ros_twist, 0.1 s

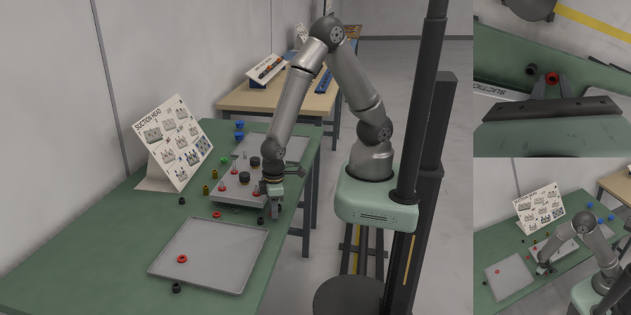R 319 269 22, 0 0 -100, -40 92 0, 27. Base. Camera 60 1218 700, 33 -84 -44, -94 -35 -5

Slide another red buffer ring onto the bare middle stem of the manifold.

twist: {linear: {x: 0.006, y: -0.009, z: 0.184}, angular: {x: 0.00, y: 0.00, z: 0.00}}
gripper: {position: 0.000}
cmd_vel: {linear: {x: 0.000, y: 0.000}, angular: {z: 0.00}}
